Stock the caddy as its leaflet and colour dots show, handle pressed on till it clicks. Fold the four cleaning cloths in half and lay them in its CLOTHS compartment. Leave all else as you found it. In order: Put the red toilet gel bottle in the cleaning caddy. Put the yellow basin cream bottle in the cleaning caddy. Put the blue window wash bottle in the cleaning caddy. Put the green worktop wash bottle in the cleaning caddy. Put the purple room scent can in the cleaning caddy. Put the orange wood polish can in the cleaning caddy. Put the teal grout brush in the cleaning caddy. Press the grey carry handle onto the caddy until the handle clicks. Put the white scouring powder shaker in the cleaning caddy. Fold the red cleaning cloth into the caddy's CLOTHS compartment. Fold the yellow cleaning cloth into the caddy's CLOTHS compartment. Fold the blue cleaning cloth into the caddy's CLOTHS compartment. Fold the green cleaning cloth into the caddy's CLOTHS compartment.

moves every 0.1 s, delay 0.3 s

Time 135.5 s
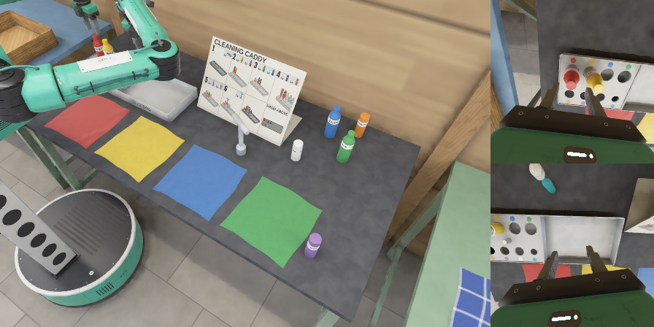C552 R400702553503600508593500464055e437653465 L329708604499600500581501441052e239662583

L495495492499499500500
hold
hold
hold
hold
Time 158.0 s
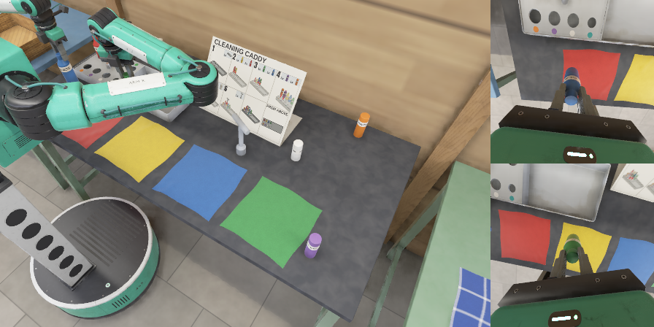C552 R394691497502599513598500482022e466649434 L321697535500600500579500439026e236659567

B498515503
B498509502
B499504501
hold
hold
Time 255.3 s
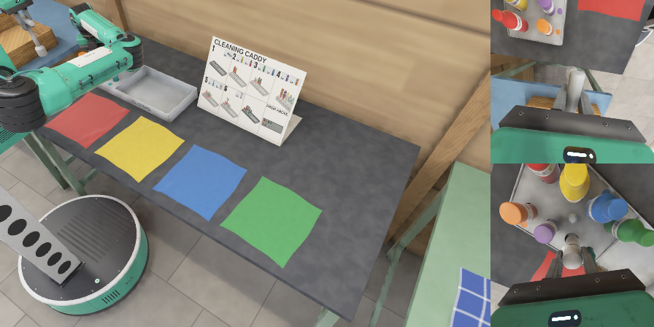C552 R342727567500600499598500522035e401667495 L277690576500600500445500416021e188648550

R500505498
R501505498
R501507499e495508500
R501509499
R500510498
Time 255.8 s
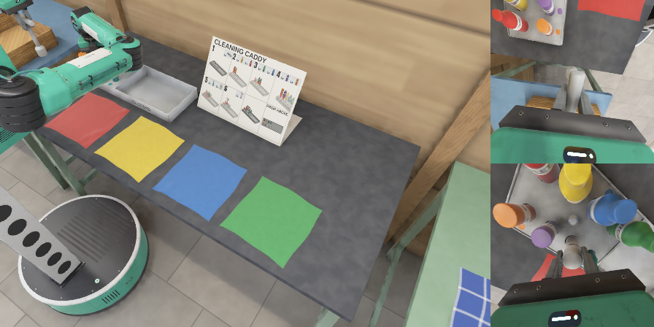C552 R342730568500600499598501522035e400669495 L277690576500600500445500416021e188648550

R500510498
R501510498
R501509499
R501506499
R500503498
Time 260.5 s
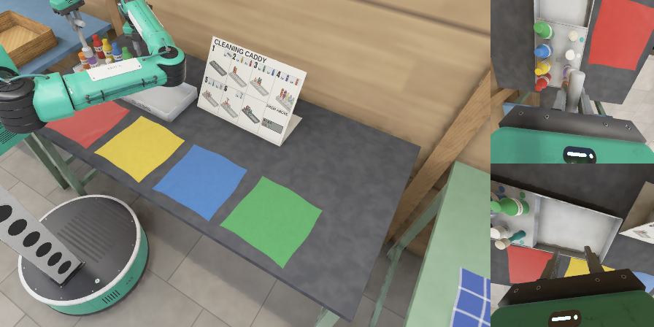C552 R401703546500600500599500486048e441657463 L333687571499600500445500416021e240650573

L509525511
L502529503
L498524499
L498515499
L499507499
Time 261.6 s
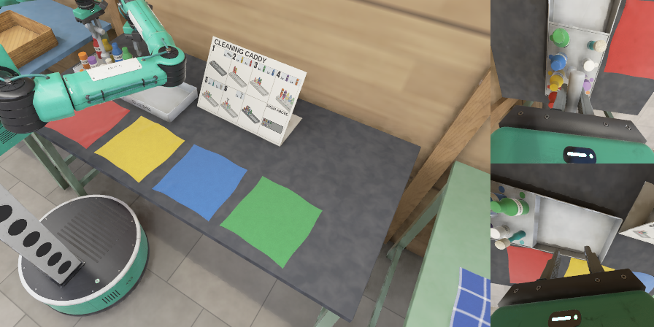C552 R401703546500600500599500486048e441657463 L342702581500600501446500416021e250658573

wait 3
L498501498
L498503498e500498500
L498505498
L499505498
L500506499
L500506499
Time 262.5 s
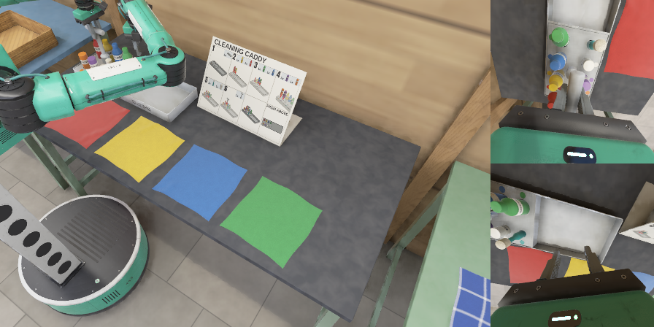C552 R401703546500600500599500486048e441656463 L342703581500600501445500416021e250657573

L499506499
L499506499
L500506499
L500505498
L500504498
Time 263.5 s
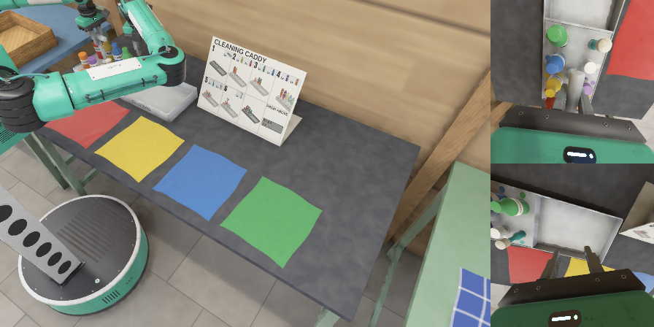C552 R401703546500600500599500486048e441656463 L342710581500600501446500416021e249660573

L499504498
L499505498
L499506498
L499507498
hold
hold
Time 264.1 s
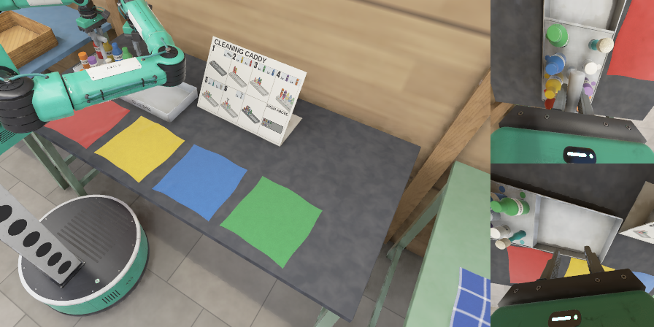C552 R401703546500600500599500486048e441656463 L342712581500600500446500416021e249661573

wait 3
L499505498
L499503498
L500501498
L500499498
L500498498
L500497498
L500496498
L500495498
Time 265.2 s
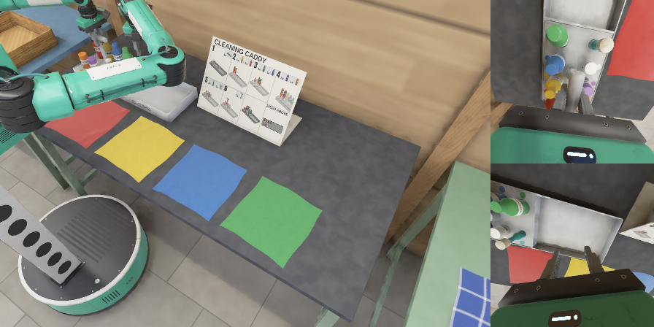C552 R401703546500600500599500486048e441656463 L342712581500600500446500416021e249661573

hold
hold
hold
hold
hold
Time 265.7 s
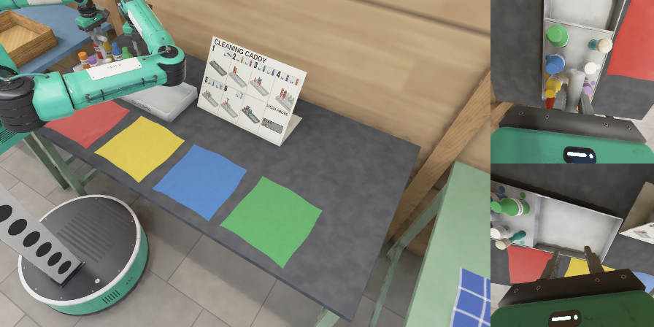C552 R401703546500600500599500486048e441656463 L342710581500600501446500416021e249661573

hold
hold
L499495499
L499491499
L500488499
L500487499
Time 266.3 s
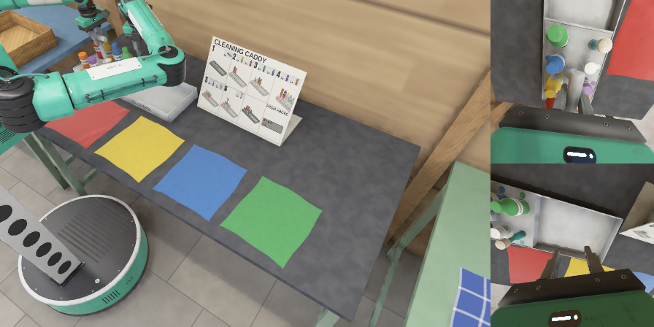C552 R401703546500600500599500486048e441656463 L342711581500600501446500416021e249661573

L500488499
L500491499
L500495499
hold
L499502499
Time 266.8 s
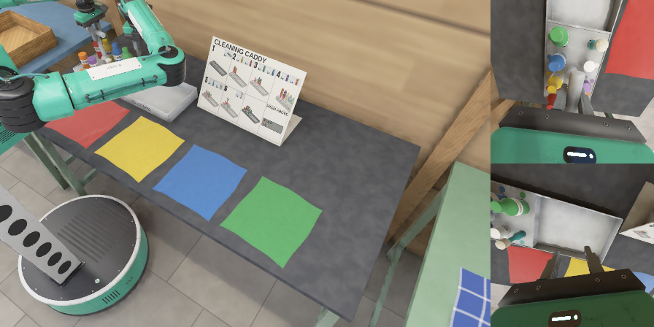C552 R401703546500600500599500486048e441656463 L342705581500600501446500416021e249658573

L499505498
L499507498
L500508499
L500509499
L500509499
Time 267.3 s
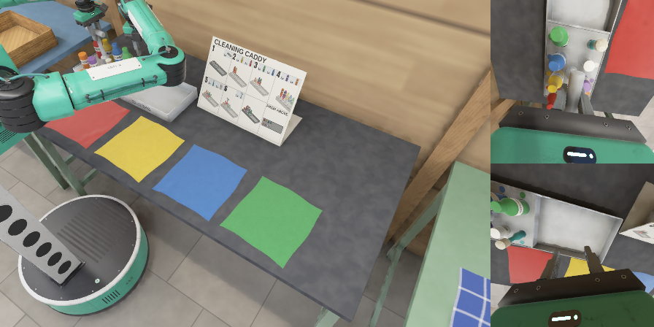C552 R401703546500600500599500486048e441656463 L342705581500600501446500416021e249659573

L499508499
L499506499
L500505499
L500505499
L499506498
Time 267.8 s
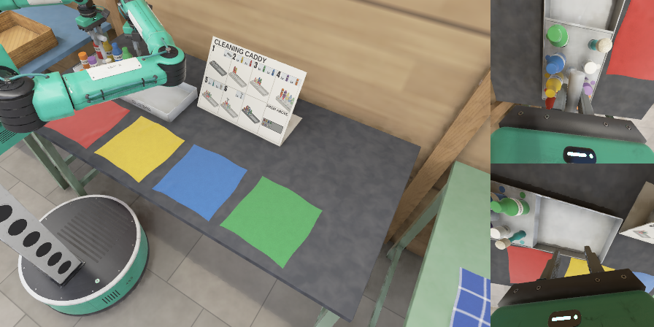C552 R401703546500600500599500486048e441656463 L342711581499600501446500416021e249661573

L499509498
L499511498
L499513498
L499514498
L499516498
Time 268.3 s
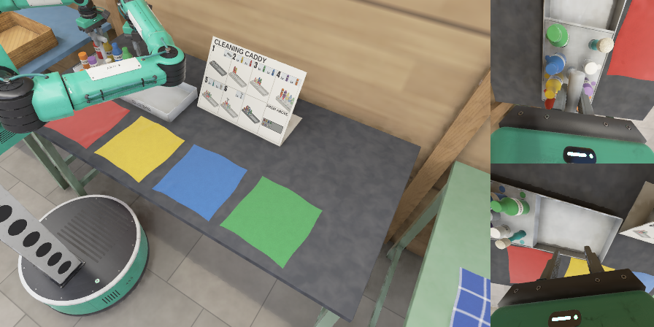C552 R401703546500600500599500486048e441656463 L342712581500600501446500416021e249662573

hold
L499517498
hold
hold
hold
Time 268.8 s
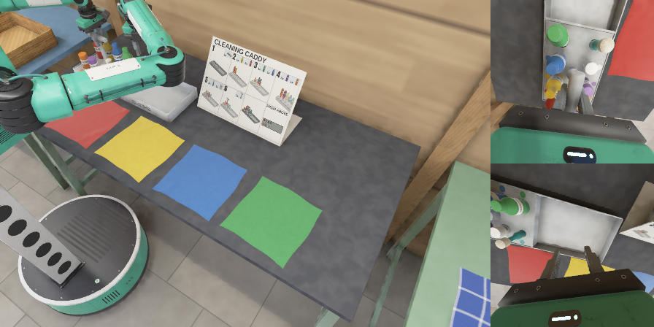C552 R401703546500600500599500486048e441656463 L342712581501600501446502416021e249662573

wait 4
L499514498e503501500
L499510498e502501500
L499507498
L499503498
L499501498
L499499498
L499498498
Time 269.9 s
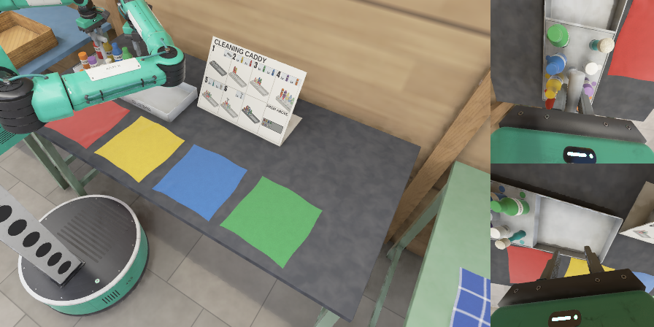C552 R401703546500600500599500486048e441657463 L342712581501600501446501416021e249661573

L499497498
L500496498
hold
L500495498499500501500
hold
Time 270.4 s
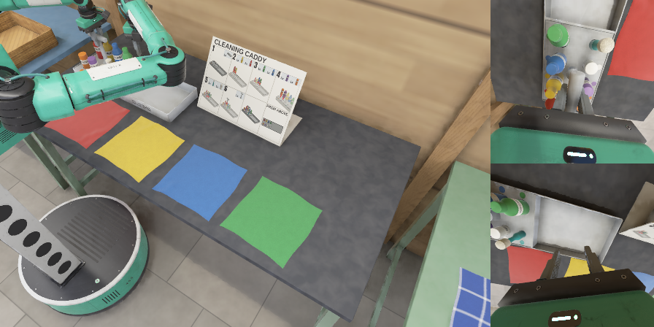C552 R401703546500600500599500486048e441656463 L342712581500600501446501416021e249661573

hold
hold
hold
hold
hold
L499500498
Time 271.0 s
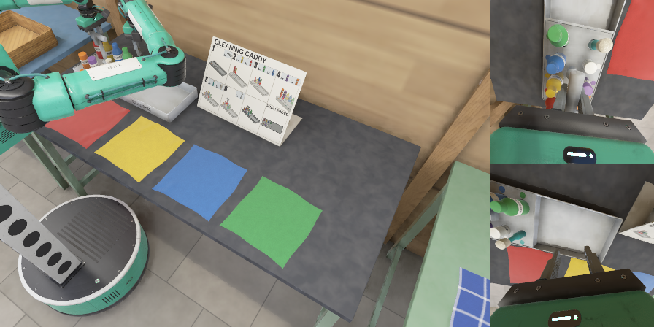C552 R401703546500600500599500486048e441656463 L342710581499600501446500416021e249660573

hold
L499500498
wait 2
L499495498
L500489498
L500484498
L500481498
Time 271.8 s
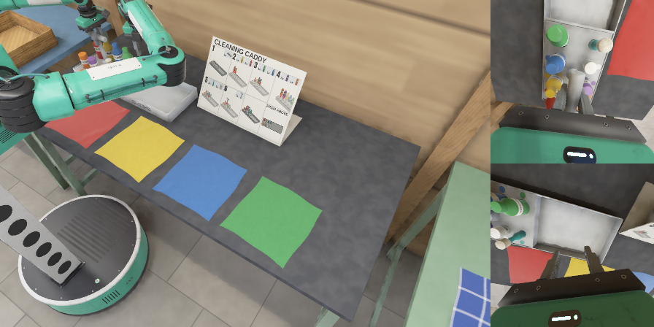C552 R401703546500600500599500486048e441656463 L342711581500600501446501416021e249661573

L500480498
L500482499
L500485500
L500489499
L500494499
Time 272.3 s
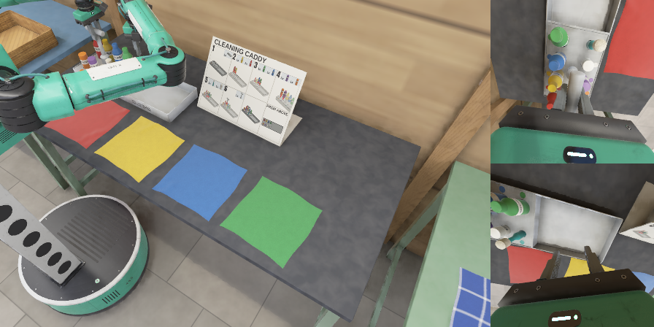C552 R401703546500600500599500486048e441656463 L342703581499600500446500416021e250658573

hold
hold
hold
L499503498
L499507498
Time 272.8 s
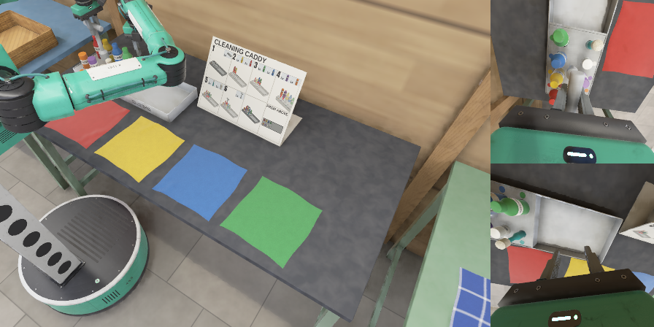C552 R401703546500600500599500486048e441656463 L342698581499600500446500416021e250656573

L499510499
L500511499
L500511499
L500510499e502501500
L499509499e501500500
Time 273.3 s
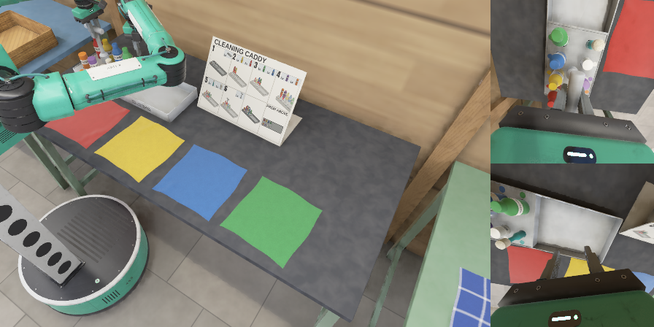C552 R401703546500600500599500486048e441656463 L342702581499600500446500416021e250657573

L499507499e500505499
L499506499e501506499
L499505498
L500504498
L500504498
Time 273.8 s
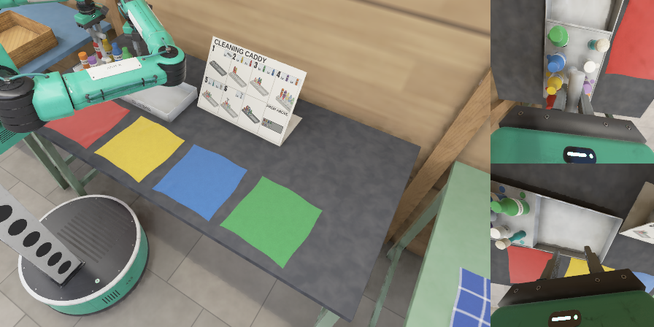C552 R401703546500600500599500486048e441656463 L342708581500600501446501416021e249659573

L500503498
L499502498
L499502498
L499502499
hold
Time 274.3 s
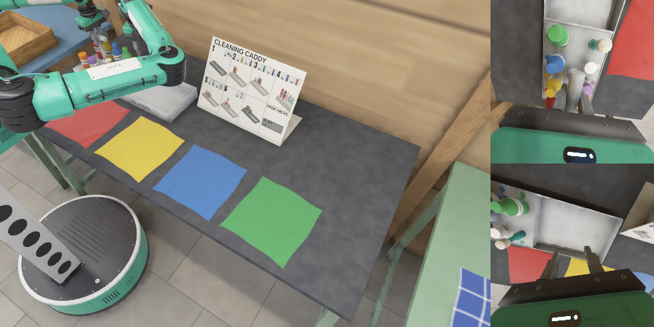C552 R401703546500600500599500486048e441656463 L342710581499600501446500416021e249660573

hold
L500499498
hold
hold
hold
L499500498
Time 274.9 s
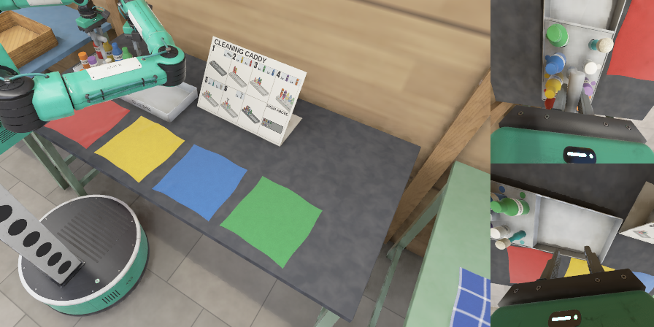C552 R401703546500600500599500486048e441656463 L342711581500600501446500416021e249661573

L499502498
L499504498
L499505498
L500507498
L499509498
L499511498
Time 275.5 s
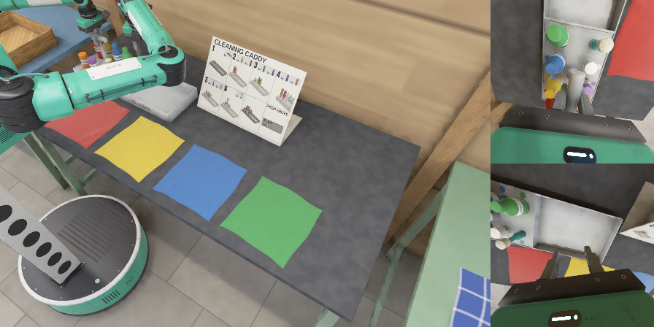C552 R401703546500600500599500486048e441656463 L342712581500600501446501416021e249661573

L499512498
L499513498
hold
hold
hold
hold
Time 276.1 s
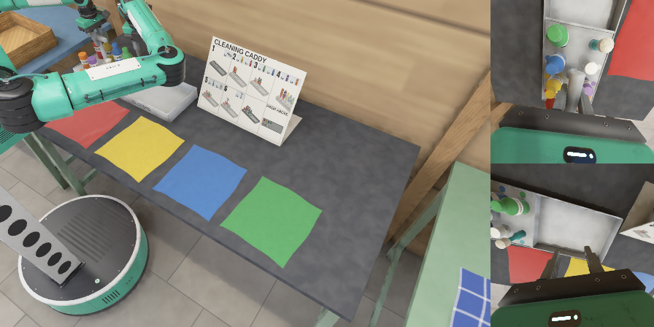C552 R401703546500600500599500486048e441656463 L342712581500600501446501416021e249661573

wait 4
L499510497
L499508497
L499505497
L499503497
L499501497
L499500497
L500499498
hold
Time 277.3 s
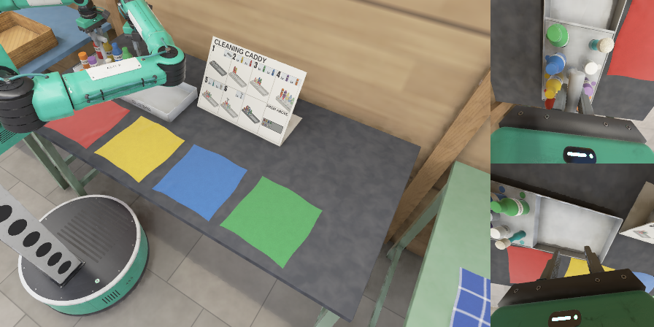C552 R401703546500600500599500486048e441656463 L342712581500600501446501416021e249661573

L500498497
hold
hold
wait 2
L499497498
hold
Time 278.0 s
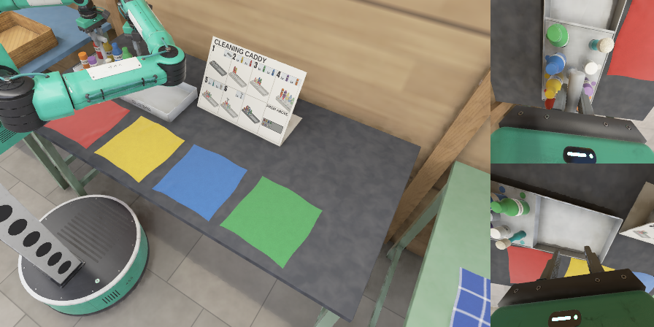C552 R401703546500600500599500486048e441656463 L342712581500600501446501416021e249661573

hold
L500498498500500501529
L500499498
hold
hold
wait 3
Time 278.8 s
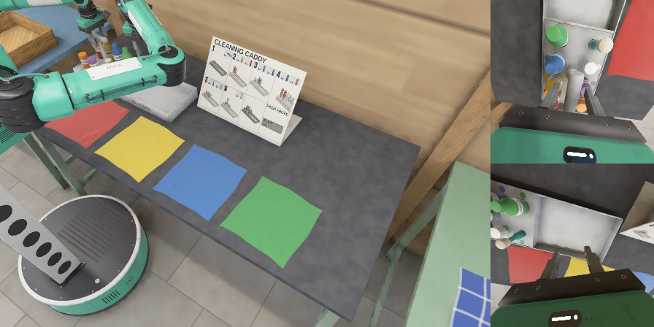C552 R401703546500600500599500486048e441656463 L342711581499600501446500416050e249661573

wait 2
R499499497500502500505 L500495499
R498500494500505500500 L500490499
R496500490500509500500 L499483499
R494500487500512500497 L499477499
R493500485500514500500 L499472498
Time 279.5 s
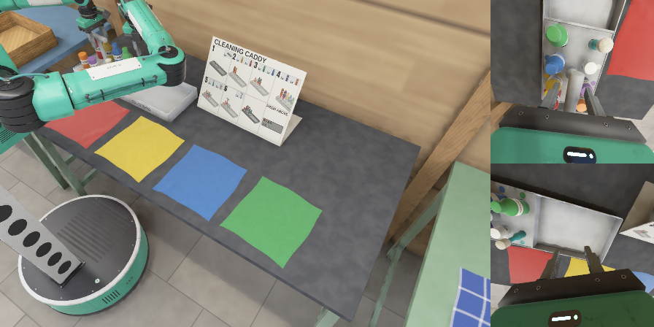C552 R401703546500600500599500485049e441656463 L342711581499600501446500416050e250661573

R492501484500516501500 L498470495e501485502
R492501483500517501500 L494475489
R492500483500516500500 L491481481
R492500483500516500500 L487489476
R492501483500517500500 L486496473
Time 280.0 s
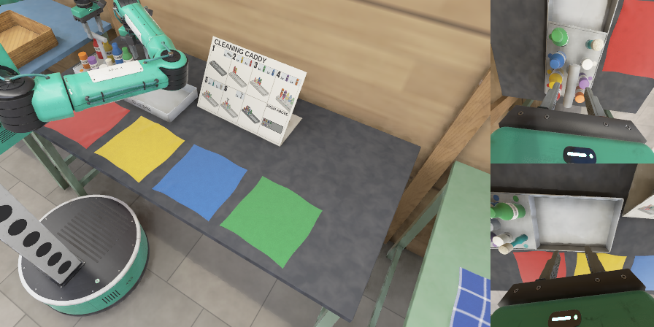C552 R398704539500600500592500462050e443658459 L341699580499600501446500416050e250655573

R492501483500517500500 L485500472
R493501484499516500500 L485500472
R493501484499516500500 L486499472499500500500
R492500483500516500500 L486499472
R492500483500516500500 L486500471e490499499
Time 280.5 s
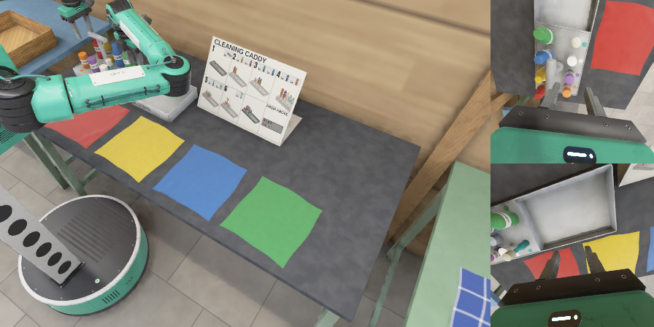C552 R393704530500600501576500435050e446660455 L334694568499600501446501416050e243654573

R493501483500516500500 L485500471
R493501483500516501500 L485500472500500500500
R492501483500517501500 L486501472
R490503484500517500500 L487505473
R488506484500516500500 L488510474
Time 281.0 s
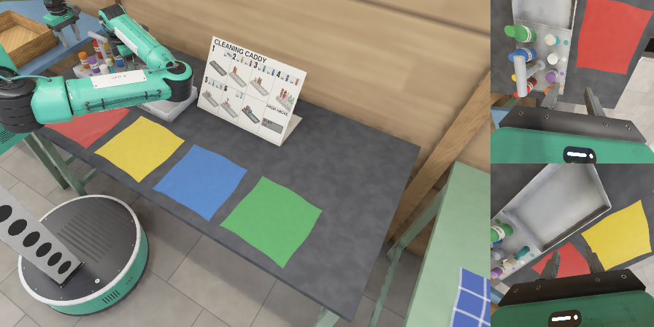C552 R389705522500600500552500415050e447662451 L326694553499600501446500416050e237654572

R485509483499516500500 L489516477499499500500
R484511482499516500500 L491520479
R483512483500516500500 L492523481
R483512483500516500500 L493524482
R483512483500516500500 L493523482500499499500
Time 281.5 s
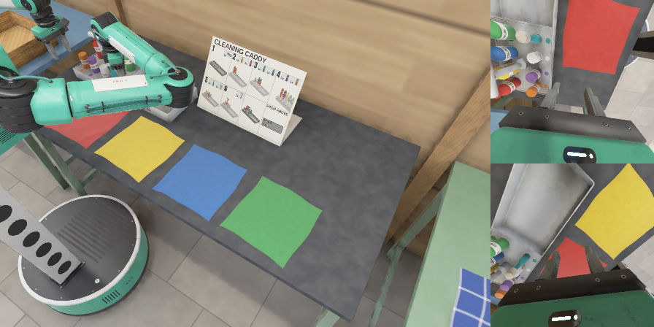C552 R383708513500600500522500403050e448665448 L319699539500600501446500416050e234657571

R483512483500517500500 L493523482
R482512483500517500500 L493524482
R483512483500516500500 L493524482500499500500
R483512483500516500500 L493525484
R483512483500516500500 L495526487e498513496
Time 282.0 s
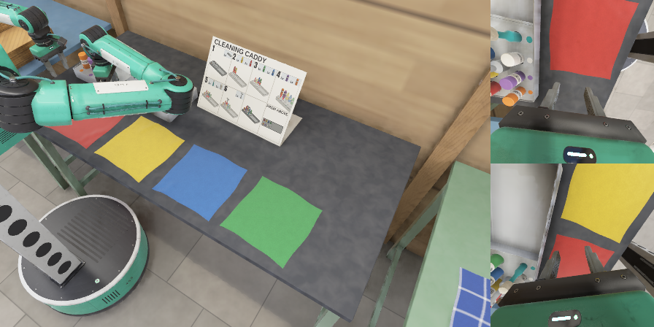C552 R374715505500600500491500400050e446672448 L315712530500600500447500415050e232665570

R483513483500516500500e492519499 L497528491e497512496
R483516484500516500500 L498529495e497514495
R483526490500513500500 L499530497e497514495
R483536496500508500500 L499529498
R486539501500504500500 L500527499
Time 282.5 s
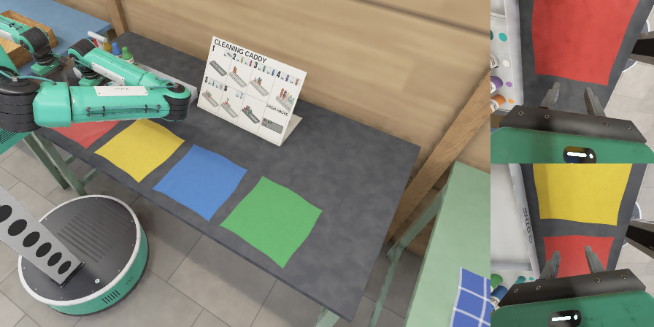C552 R364723496500600500460500408050e442681449 L312727523500600500448500415050e231673567

R489536504 L500524499
R493526504 L500517498
R495517502 L500510499
R498508500 L500504499
hold
